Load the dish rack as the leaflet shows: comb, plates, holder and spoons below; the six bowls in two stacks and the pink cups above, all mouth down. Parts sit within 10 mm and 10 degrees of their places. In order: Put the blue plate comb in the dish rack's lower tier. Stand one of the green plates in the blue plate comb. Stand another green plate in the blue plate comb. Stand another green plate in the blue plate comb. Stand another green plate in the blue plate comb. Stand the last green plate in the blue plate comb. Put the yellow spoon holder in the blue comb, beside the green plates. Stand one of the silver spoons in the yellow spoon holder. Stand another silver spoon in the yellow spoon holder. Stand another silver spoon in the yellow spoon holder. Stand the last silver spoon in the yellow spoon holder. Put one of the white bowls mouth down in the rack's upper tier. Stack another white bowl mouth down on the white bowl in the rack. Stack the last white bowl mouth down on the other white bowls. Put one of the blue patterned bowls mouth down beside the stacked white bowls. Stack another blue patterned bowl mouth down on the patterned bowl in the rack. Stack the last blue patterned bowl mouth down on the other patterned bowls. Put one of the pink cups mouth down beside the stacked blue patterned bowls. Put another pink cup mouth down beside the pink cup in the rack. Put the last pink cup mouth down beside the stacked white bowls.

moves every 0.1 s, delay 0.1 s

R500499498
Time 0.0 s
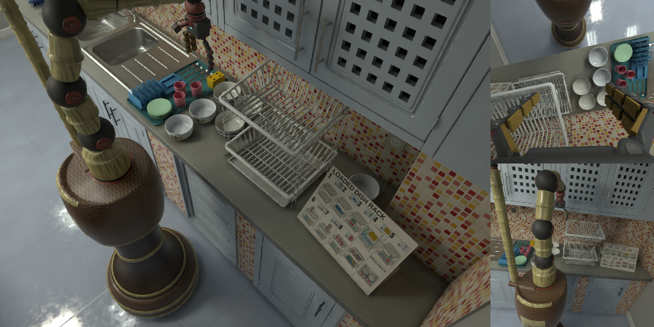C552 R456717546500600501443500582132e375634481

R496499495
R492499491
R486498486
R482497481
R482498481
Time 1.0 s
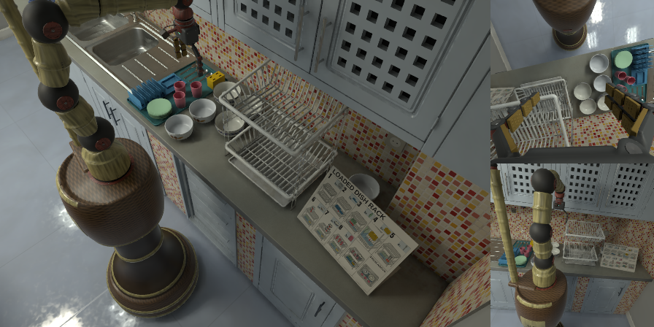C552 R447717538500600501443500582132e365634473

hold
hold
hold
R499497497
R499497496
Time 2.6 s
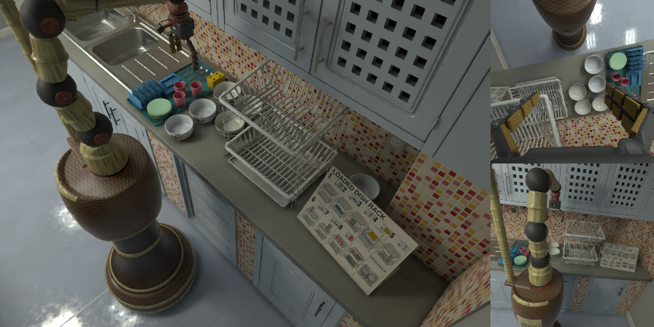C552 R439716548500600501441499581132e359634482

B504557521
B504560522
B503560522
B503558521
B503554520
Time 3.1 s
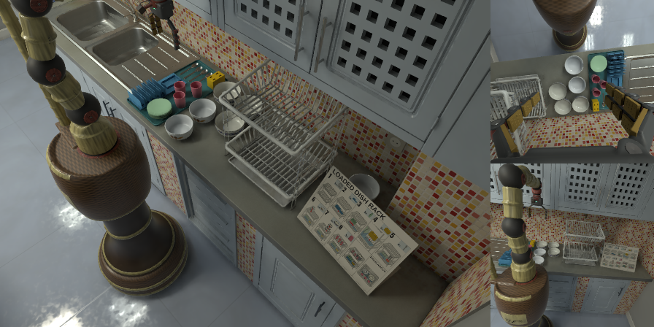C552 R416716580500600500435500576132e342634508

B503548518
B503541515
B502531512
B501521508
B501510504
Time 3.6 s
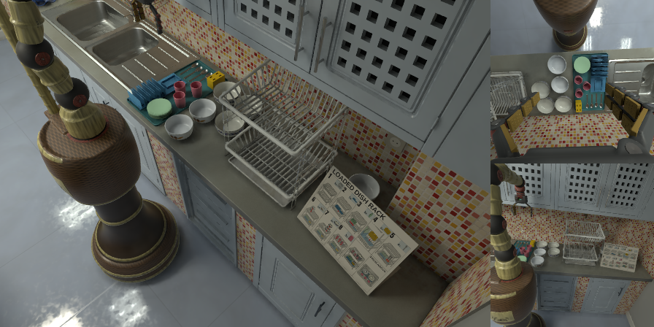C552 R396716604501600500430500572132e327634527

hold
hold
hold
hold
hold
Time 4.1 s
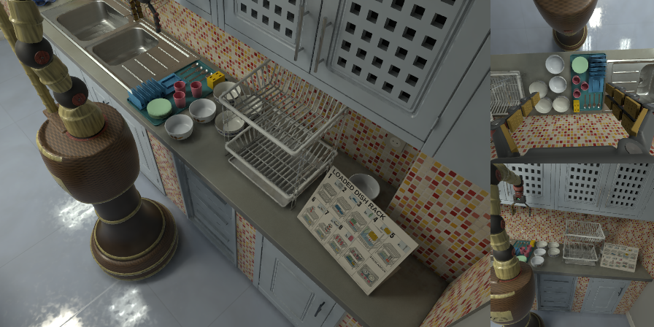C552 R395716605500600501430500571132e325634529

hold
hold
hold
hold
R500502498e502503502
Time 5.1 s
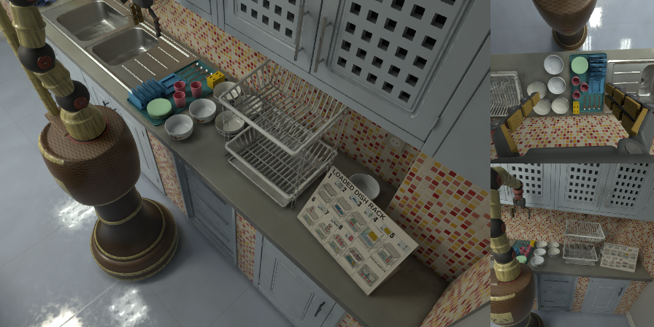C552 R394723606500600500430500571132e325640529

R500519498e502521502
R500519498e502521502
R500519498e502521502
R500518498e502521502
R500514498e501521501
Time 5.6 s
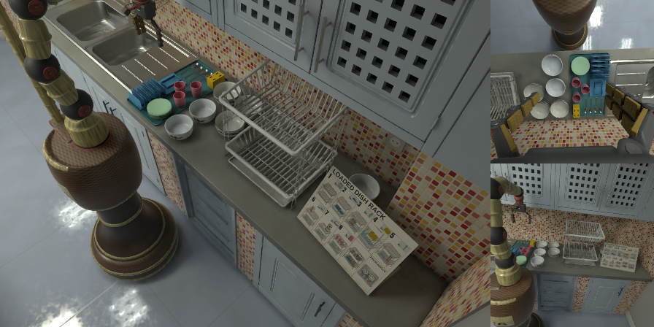C552 R394735606500600500430500571132e325651529

Re501513501
hold
hold
hold
hold
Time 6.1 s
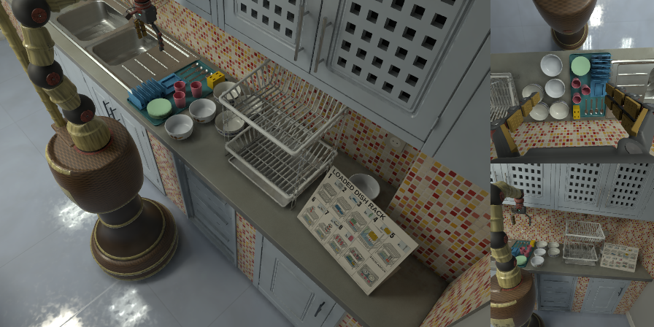C552 R394739606500600501430500571132e325657529

R499506501500503502460
R497514505500507505460
R495523509500511508460
R494527511500514509500
R493530511501515510460
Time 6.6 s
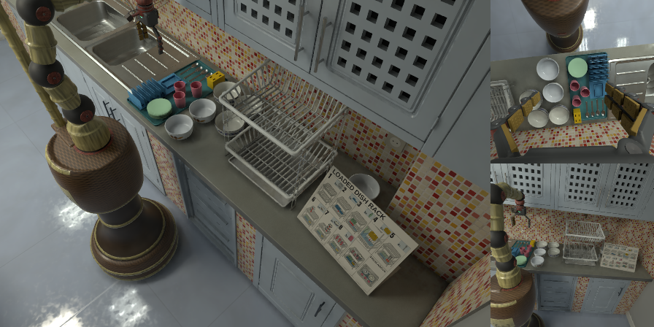C552 R393743608496600500435497576131e329657533

R492529511501515510460
R492528511501515511460
R492529512501515510500
R493529512501515510500
R493529512500515510500
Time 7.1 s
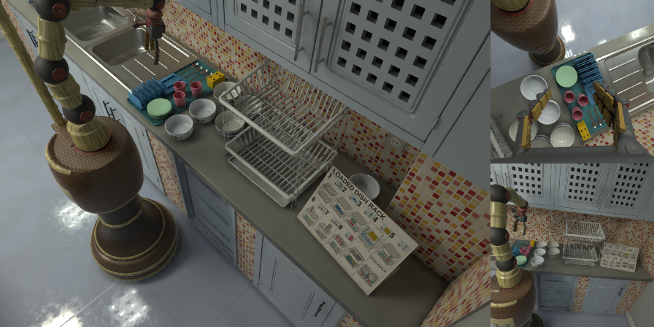C552 R389761616476597505463486592089e338659542

R493529512501515510500
R493529512501515510500
R493529512501515510500
R493529512501515510500
R493529512501515511500
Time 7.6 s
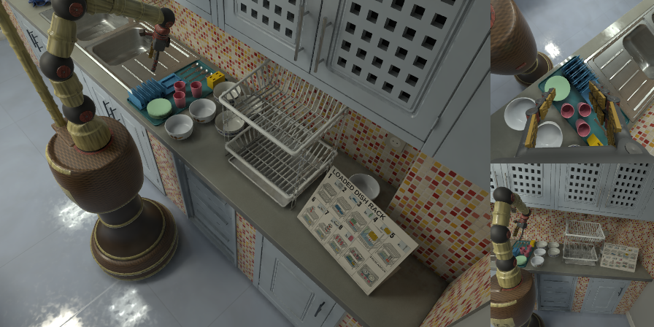C552 R386777624460591514493482598074e348664550

R493528512501515510500
R493529513501515510500
R493528513501515510500
R493528512501515510500
R494529512501515510500
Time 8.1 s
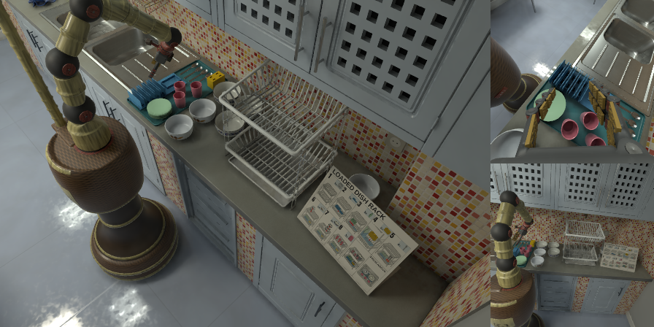C552 R382793631449582527523483596074e358670558

R493529512500515510500
R493529513500515510500
R493528513501515510500
R494528513501516510500
R493528513501516510500
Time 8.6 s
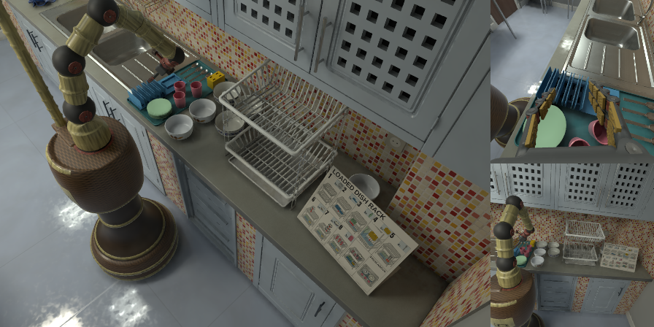C552 R379810639444572541551490586074e368679566

R493528512501515509500
R494523510501512508500
R496516507501509506500
R498508504501505503500
hold
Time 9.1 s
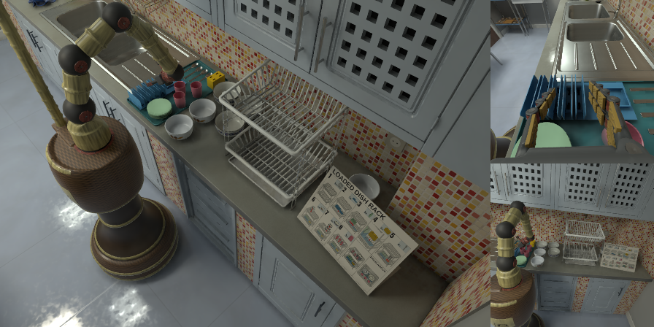C552 R376823645444562555570500571074e376689573

hold
hold
hold
hold
R500498500
R501498500
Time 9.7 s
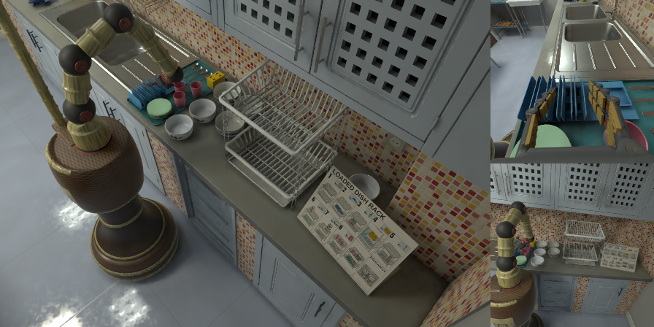C552 R376824646445562556571500570074e376690573

hold
R500499499
hold
hold
R497507498
R495517497
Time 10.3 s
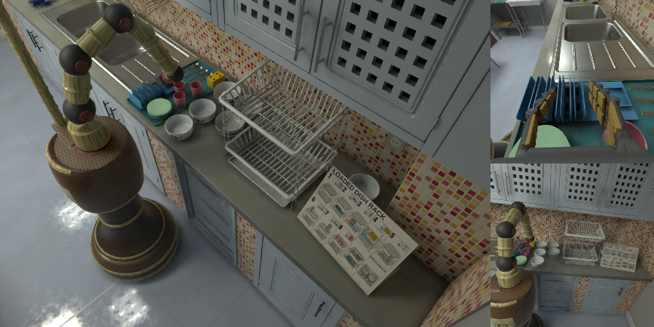C552 R376824646445562556571500570074e376690573

R493521500
R494520504500501500500
R494518506
R493517504
R495510502
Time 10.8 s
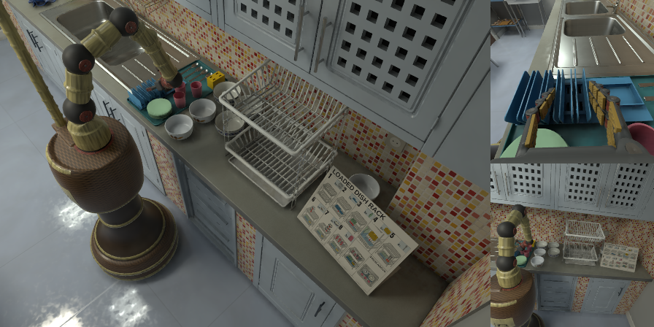C552 R373835648445561556572500570074e379697578

hold
hold
R500498498500500500481
hold
R500498499
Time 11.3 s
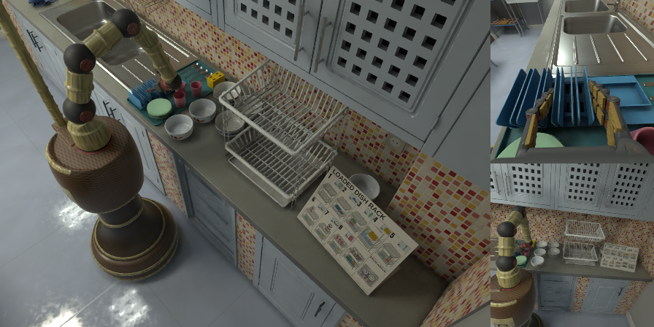C552 R372838649445562557572500570074e380700580

hold
hold
hold
R500496499
R500488499
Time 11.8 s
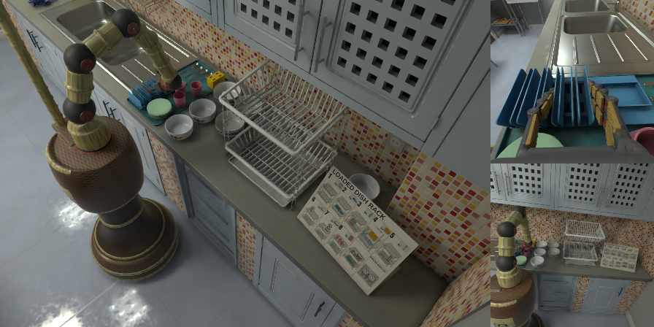C552 R372838649445562556572500570070e380700580

R500478499
R501467498
R500460498
R501463498
R500472499
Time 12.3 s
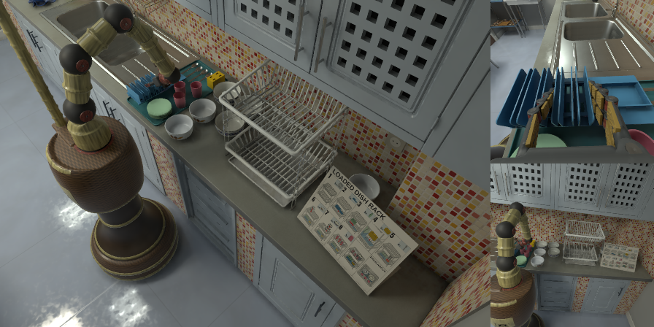C552 R372826649446562557572500569070e374691575

R500485499
hold
hold
hold
hold
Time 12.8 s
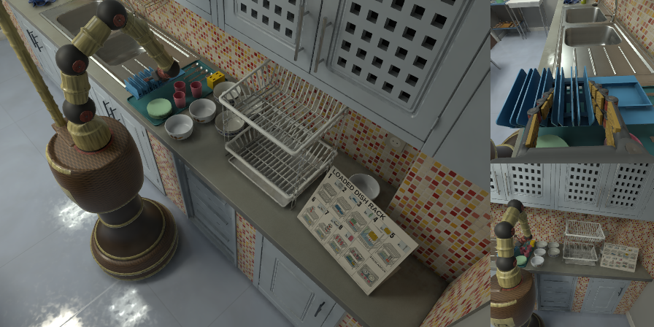C552 R372819649445562556572500570070e372686573

hold
hold
R500498498
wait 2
R502492487502501500500
R505487474503503500500
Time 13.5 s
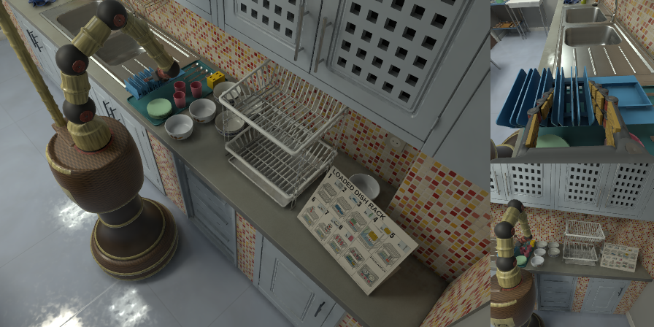C552 R372819649445562556572500570070e371686572

R510484460504505500500
R514484452503508500500
R518487449501511500500
R521491449499514499500
R523494449497516499500
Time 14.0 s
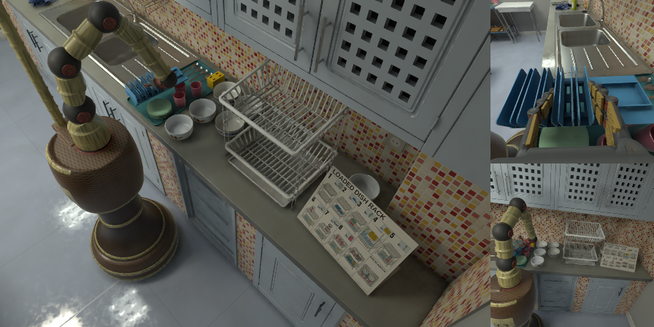C552 R378813628453559566580496560070e369680556

R524495449496517500500
R524495449496517500500
R524495449496518500500
R523495449496519500500
R523495449496519500500
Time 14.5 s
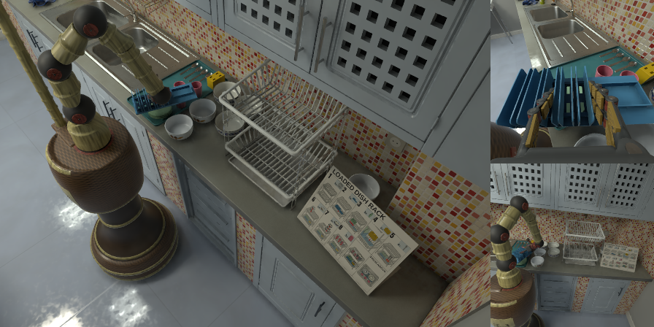C552 R391810602477563574595498532070e363673538

R523495449496518501500
R523494449496518501500
R524494449497519501500
R524493449497519501500
R524493449498518502500
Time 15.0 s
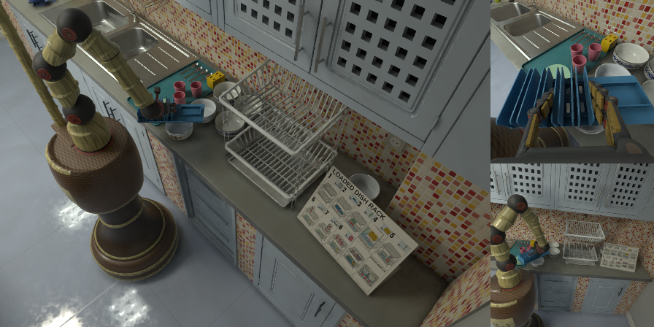C552 R403808575502567574600500498070e355669526

R525492449498517502500
R526492450499517502500
R527492450499516501500
R529492451499515501500
R531493452500514501500
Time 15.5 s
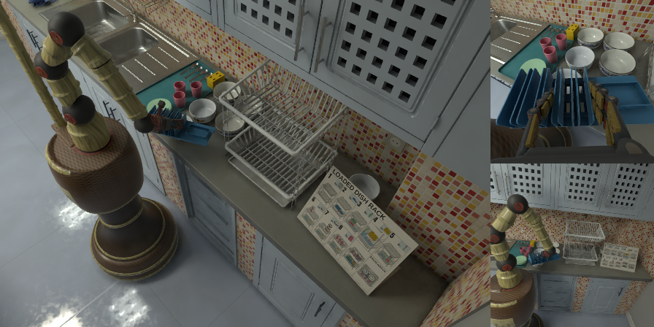C552 R416805548522569569594503467070e352668518

R533494453500513501500
R535495454500513500500
R537495456500511500500
R538496459501510499500
R540497460501509498500
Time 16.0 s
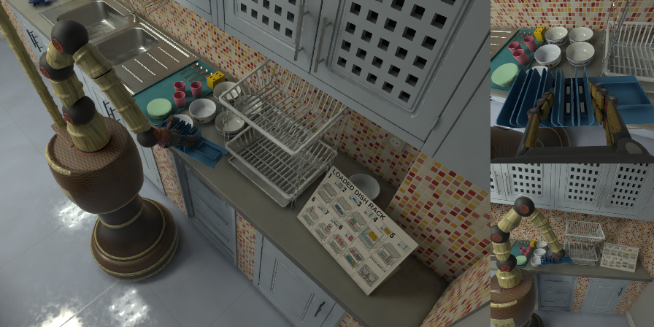C552 R434803524536569563584505446070e358670509

R541498462501508498500
R543499463501507498500
R544500465501507497500
R545501466501506497500
R545501466501506497500
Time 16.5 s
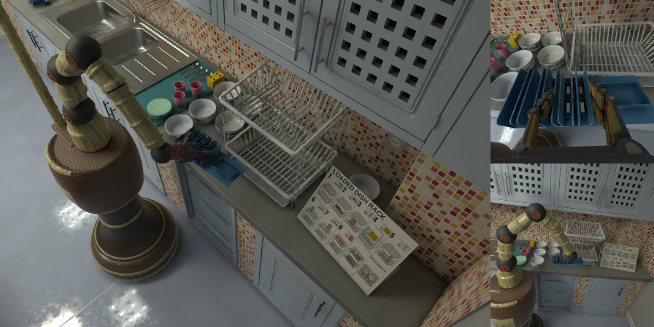C552 R457803504546566559577504436070e370676498

R545502467501505496500
R545502469500505496500
R545502476500505496500
R544502486501504497500
R542504506
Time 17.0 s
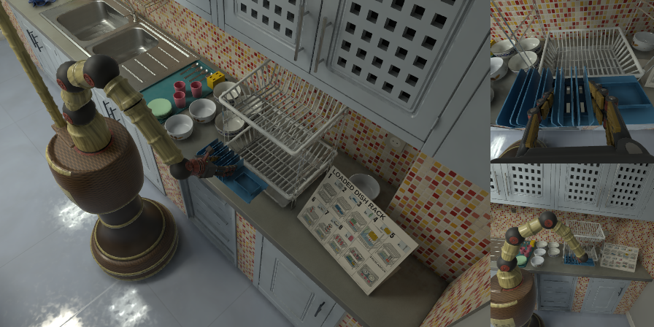C552 R481805487554563556571502430070e383687489

R541504524500502498500
R539505536
R538504539
R538503539
R537504537
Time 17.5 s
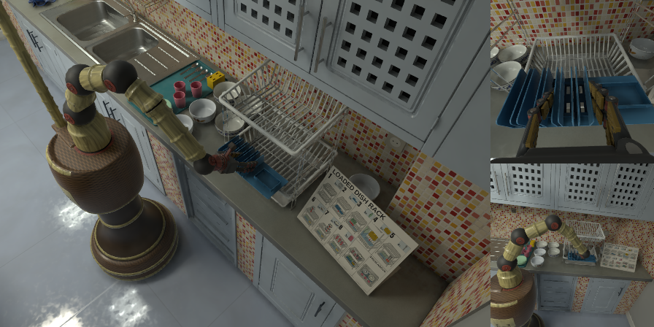C552 R503808499557561555569501428070e395694494

R531502532
R523500525
R512498514
hold
hold
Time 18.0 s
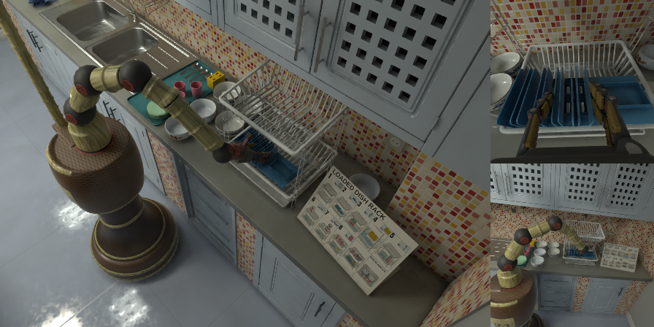C552 R518811513557561555569501428070e403699500

hold
hold
hold
R499497502
R498497503
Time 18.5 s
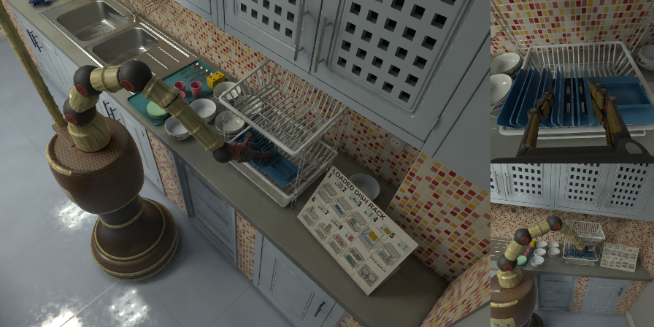C552 R518811513557561555569501428070e404700500

hold
hold
hold
R504504504
R509511510
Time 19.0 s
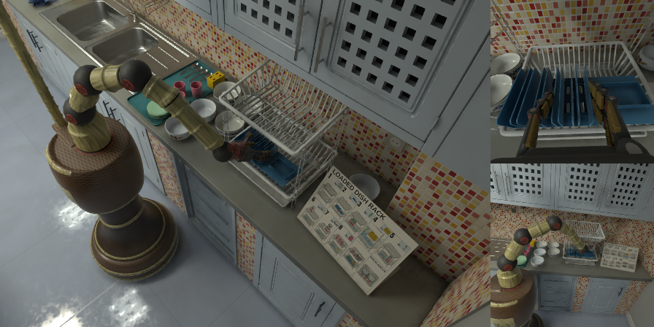C552 R518811514557561555569501428070e404699501

R514519516
R518521519
R519519521
R519515521
R518512519
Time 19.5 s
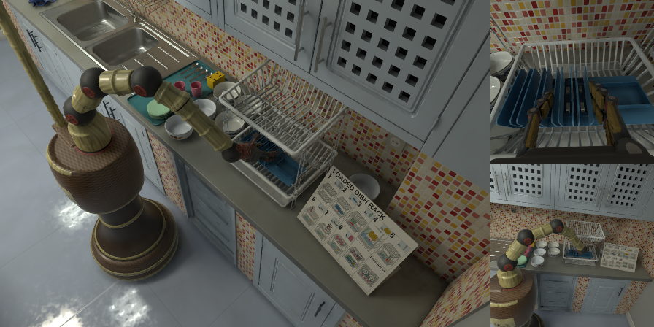C552 R526821522556561556570501428070e412708504

R516512516
R509512510
R502513504500501499510
R498506500500500499504
hold
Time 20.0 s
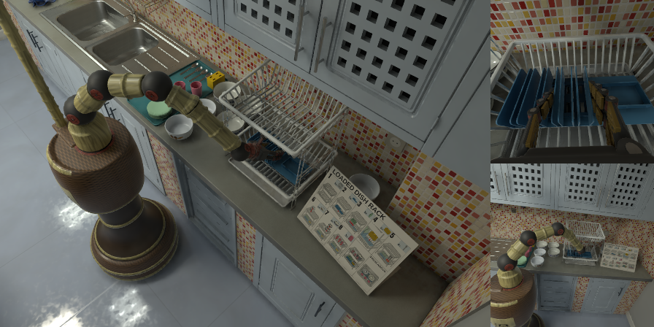C552 R534828529557561555569501428070e417717507

R498500500
hold
hold
hold
hold
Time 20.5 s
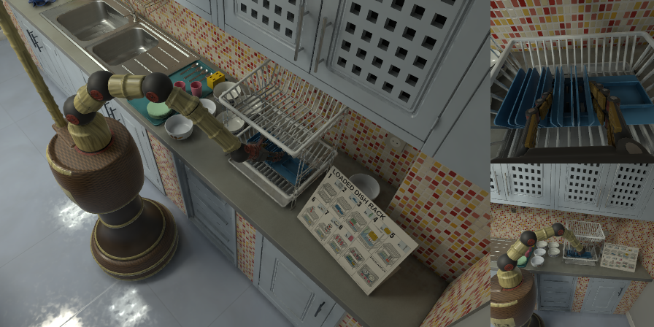C552 R533830529557561556570501428074e418717507

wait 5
R498497499
hold
hold
R498498500
hold
R496496498
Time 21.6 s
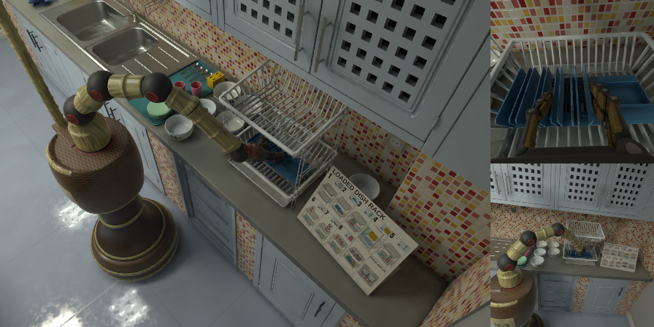C552 R533830529557561555569501428074e418717507

R493491495
R489485491
R485480487
R479476481
R472474475
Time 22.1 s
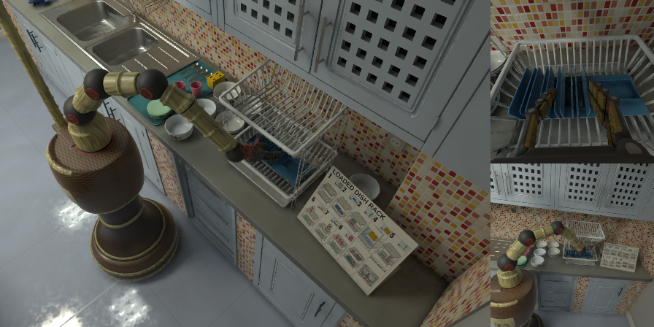C552 R528824524557561555569500428074e414712505

R464476475499500500460
R457480482498500500460
R451487493496500500460
R446492503495500500500
R443497509494499500500
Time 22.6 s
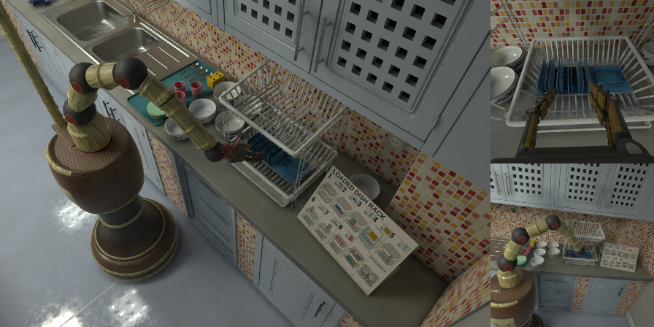C552 R507815515558562552569497427073e400697502

R443499511493499501460
R444500513493499501461
R445501516493498502500
R446503520493498502500
R449504524492498503500
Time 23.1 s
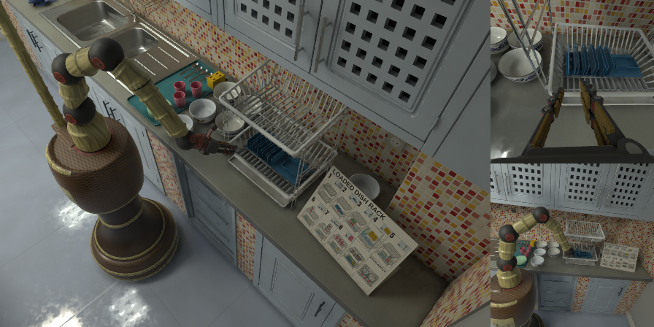C552 R478815522557569544569488429033e382684509

R451505530491497503500
R455505535490497503500
R459505539490497503500e474489527
R462502542489497502500e474490528
R465500544488497502500
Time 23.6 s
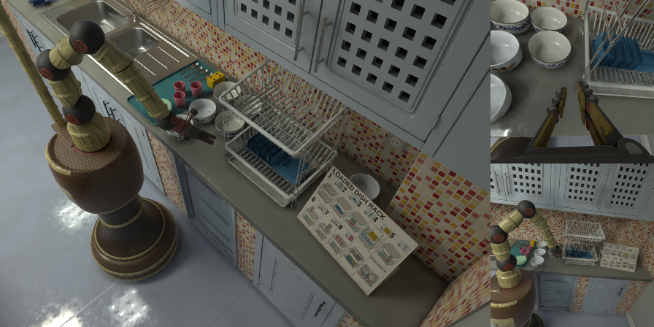C552 R455818539553578534572479434024e366677522

R465499545488497501500
R466497545488497501500
R465498544488498501500
R466498544488498501500
R465500544489497501500
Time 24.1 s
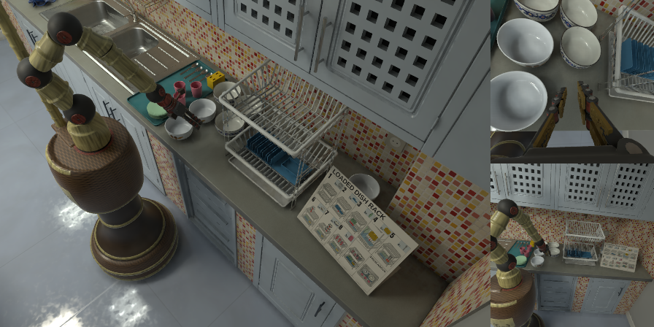C552 R437818563551584516575466443024e343677533

R466503543489497502500
R467506543488497503500
R468508543488497504500
R468511543489497505500
R468512543489496506500
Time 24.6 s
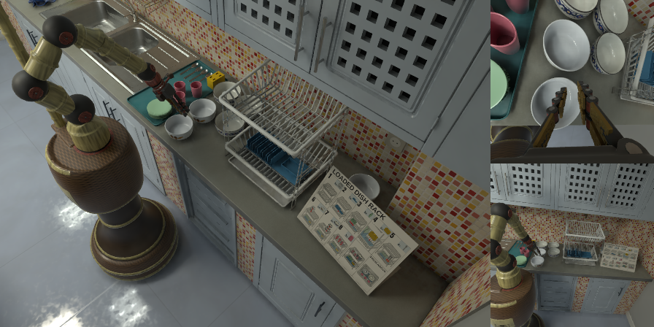C552 R419821586547588499578457455024e336682538

R468513543489496506500e517504543
R472513538491497505500e513507541
R478511529493497505500e510508534
R486506518496498504500
R495502507
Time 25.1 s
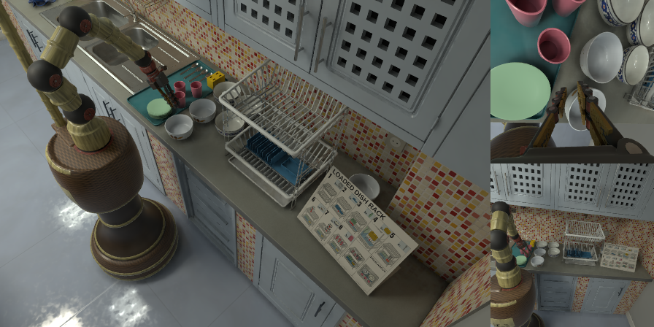C552 R404828606540590485584457468024e342685557

R500500500
hold
hold
hold
hold
